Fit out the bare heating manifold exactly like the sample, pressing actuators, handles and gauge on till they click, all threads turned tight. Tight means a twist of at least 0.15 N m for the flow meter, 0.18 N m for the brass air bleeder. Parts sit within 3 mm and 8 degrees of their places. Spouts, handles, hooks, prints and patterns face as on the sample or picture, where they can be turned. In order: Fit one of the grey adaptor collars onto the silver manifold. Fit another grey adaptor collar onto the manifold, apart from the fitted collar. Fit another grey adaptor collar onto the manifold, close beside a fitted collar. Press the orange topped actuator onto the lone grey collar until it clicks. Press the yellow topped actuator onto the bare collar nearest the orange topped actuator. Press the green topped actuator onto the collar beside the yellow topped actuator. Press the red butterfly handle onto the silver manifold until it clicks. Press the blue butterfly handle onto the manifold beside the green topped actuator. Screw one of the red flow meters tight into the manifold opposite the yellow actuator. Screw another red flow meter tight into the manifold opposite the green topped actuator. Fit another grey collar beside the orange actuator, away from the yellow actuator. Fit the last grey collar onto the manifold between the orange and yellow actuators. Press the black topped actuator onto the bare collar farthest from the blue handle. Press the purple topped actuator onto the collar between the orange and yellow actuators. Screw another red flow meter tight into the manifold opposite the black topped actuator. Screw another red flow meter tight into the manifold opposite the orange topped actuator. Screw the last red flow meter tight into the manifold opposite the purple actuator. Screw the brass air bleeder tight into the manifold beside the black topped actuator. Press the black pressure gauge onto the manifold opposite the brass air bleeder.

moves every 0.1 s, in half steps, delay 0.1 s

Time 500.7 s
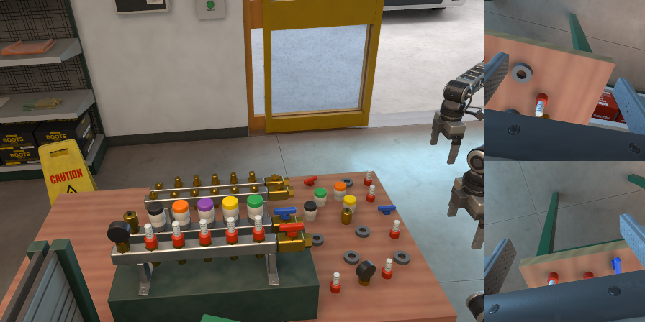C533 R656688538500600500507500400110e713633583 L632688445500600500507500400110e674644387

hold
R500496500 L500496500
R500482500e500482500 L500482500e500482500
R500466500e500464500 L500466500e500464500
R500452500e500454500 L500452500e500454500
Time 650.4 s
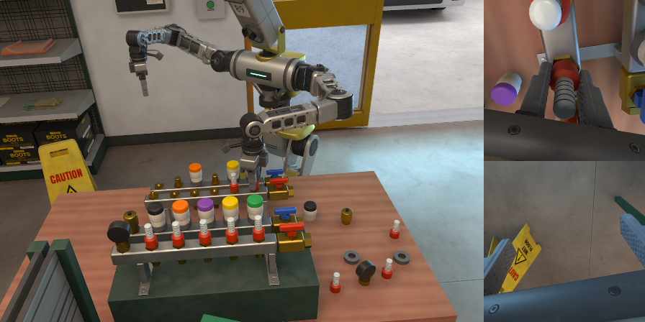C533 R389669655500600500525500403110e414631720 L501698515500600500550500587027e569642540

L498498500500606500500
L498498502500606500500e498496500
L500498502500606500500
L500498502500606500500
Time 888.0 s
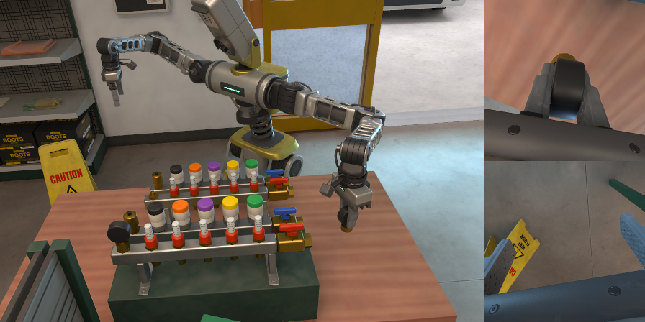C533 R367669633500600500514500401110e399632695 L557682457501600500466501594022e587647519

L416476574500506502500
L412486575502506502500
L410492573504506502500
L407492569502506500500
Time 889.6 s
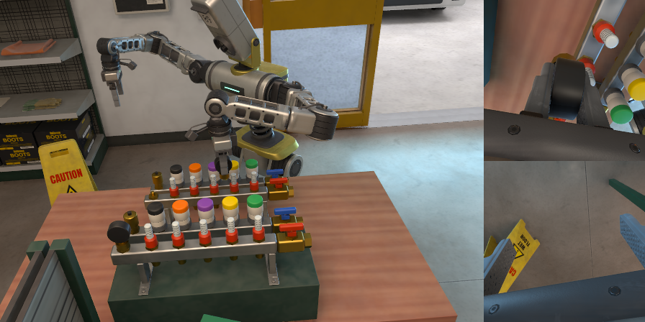C533 R367670633500600500514500401110e398632695 L473672503501600500483500599022e543634500

L392488523500506500500
L391490519500506500500
L389494517500506502500
L389500515500506502500
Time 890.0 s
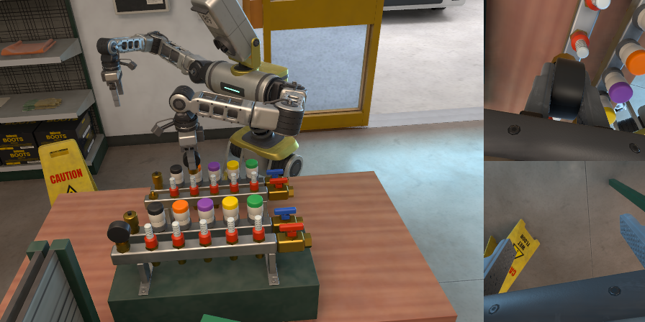C533 R367669633500600500514500401110e399632695 L449670507501600500488500599022e519631503

L391508513498506502500
L394526510498506500500
L404544509
L428562506500504502500
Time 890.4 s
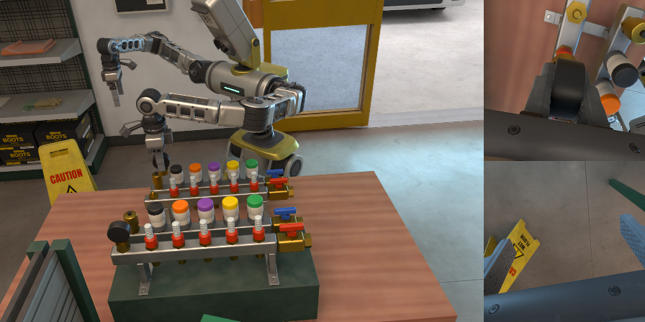C533 R367670633500600500514500401110e399632695 L426676510501600500491500600022e497633512

L452570502500504502500
L475560497498504502500
L492540497
L500520498
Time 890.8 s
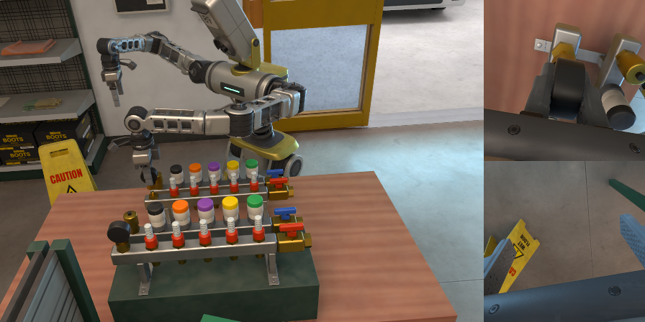C533 R367670633500600500514500401110e399632695 L420688510500600500494500600022e491639514

hold
hold
hold
L502502500
L502506500
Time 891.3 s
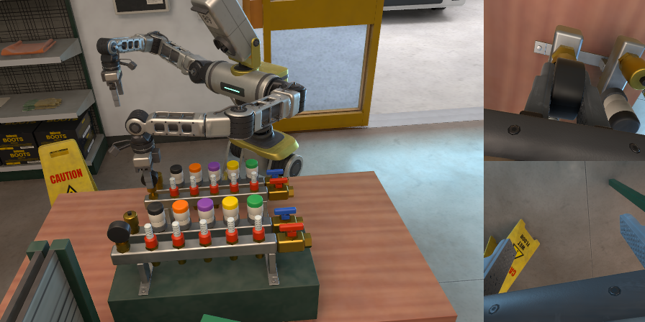C533 R367669633500600500514500401110e399632695 L420689510500600500494500600022e492640514

L500510500
L500510500
L500510502
L500512500
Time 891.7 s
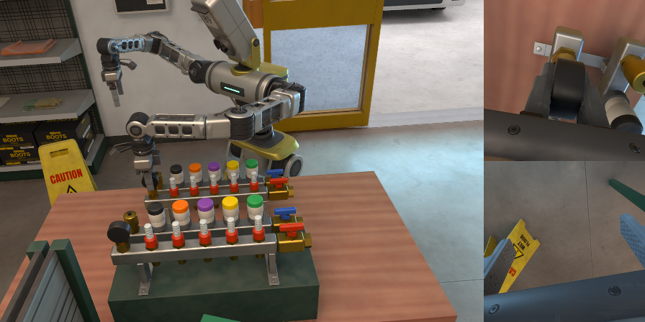C533 R367670633500600500514500401110e399632695 L420692510500600500494500600022e492641513

L500512500
L500512500502500500500
hold
L500502500
